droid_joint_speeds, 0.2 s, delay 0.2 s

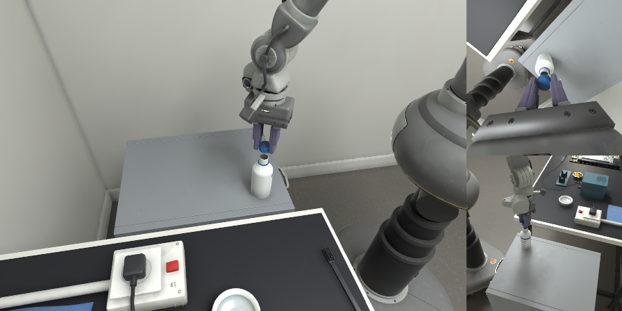R joints -55 49 -23 110 -142 -29 -98, 399 272 107, 0 0 -100, 98 22 0, 26. Torso joints 213. Camera 161 749 542, 42 -61 -67, -82 -57 1

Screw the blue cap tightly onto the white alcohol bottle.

[0.00, 0.00, 0.00, 0.00, 0.00, 0.00, 0.00, 1.00, 0.000]
